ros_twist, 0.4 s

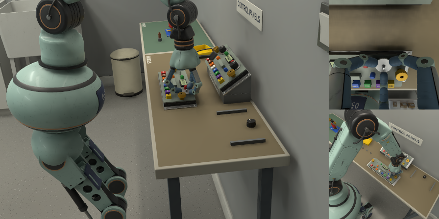R 363 -174 25, 0 0 -100, -50 -87 0, 29, tips 0 -23 133, 21 8 132, -20 11 132. Base. Camera 231 -1361 542, 4 90 -43, 99 -8 -7

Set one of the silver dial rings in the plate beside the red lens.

twist: {linear: {x: 0.000, y: 0.000, z: -0.011}, angular: {x: 0.00, y: 0.00, z: 0.00}}
gripper: {position: 0.030}
thumb: {thumb_x: 0.000, thumb_y: -0.021, thumb_z: 0.009}
index: {index_x: 0.025, index_y: 0.015, index_z: 0.012}
middle: {middle_x: -0.027, middle_y: 0.012, middle_z: 0.013}
cmd_vel: {linear: {x: 0.000, y: 0.000}, angular: {z: 0.000}}
